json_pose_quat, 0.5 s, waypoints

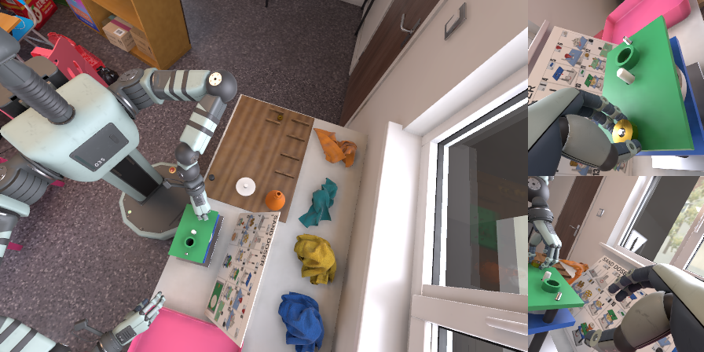R 534 -239 1006, -15 64 -75, 48 71 51, 50, tips 13 8 105, 20 71 105, 5 71 105, -8 34 55. L 444 54 929, -1 0 -100, -86 51 1, 21, tips 16 -23 104, 20 -58 105, 3 -55 104, -8 -34 51. Base. Camera 677 -5 1829, -14 33 -93, 79 60 10
{"right": {"position": [0.534, -0.239, 1.006], "rotation": [0.155, -0.212, -0.911, -0.318], "gripper": 0.050, "thumb": [0.013, 0.008, 0.105], "index": [0.020, 0.071, 0.105], "middle": [0.005, 0.071, 0.105], "ring": [-0.008, 0.034, 0.055]}, "left": {"position": [0.444, 0.054, 0.929], "rotation": [0.002, 0.493, -0.870, -0.002], "gripper": 0.021, "thumb": [0.016, -0.023, 0.104], "index": [0.020, -0.058, 0.105], "middle": [0.003, -0.055, 0.104], "ring": [-0.008, -0.034, 0.051]}, "base": [0.000, 0.000, 0.000]}

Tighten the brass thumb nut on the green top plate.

{"right": {"position": [0.534, -0.239, 1.005], "rotation": [0.155, -0.212, -0.911, -0.317]}, "left": {"position": [0.445, 0.054, 0.929], "rotation": [0.002, 0.085, -0.996, 0.003], "gripper": 0.003, "thumb": [0.012, -0.053, 0.091], "index": [0.018, -0.041, 0.099], "middle": [0.004, -0.042, 0.099], "ring": [-0.008, -0.035, 0.048]}}
